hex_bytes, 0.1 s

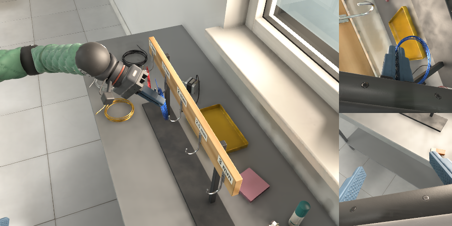R -255 534 219, 47 62 63, 87 -17 -47, 110. L -30 591 621, 81 57 -14, -48 77 42, 3. Base. Camera 755, 0 72 70, 100 0 0

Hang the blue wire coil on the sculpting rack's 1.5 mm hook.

800800800800800800000800800800800800800CCC800800800
